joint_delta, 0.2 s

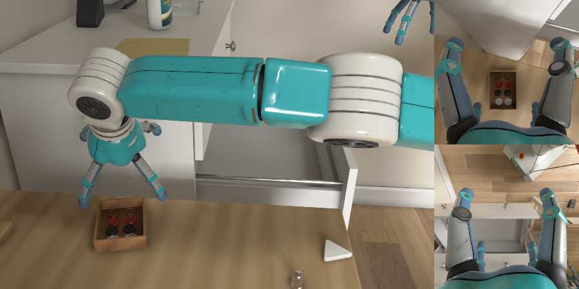R joints 135 34 -79 80 125 -98 -13, 418 2 978, 0 0 -100, 0 100 0, 126, tips 0 -73 123, 72 0 123, 0 72 123, -72 0 123. L joints 112 93 -123 42 -27 74 -115, 524 679 850, 46 -27 -85, 17 -91 38, 126, tips 0 84 116, 83 0 116, 0 -83 116, -84 0 117. Torso joints 206. Camera -43 941 1212, 69 -56 -47, -63 -78 0

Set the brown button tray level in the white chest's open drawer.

L471486507482520497487500t500500500i501500500m500499500r500500500
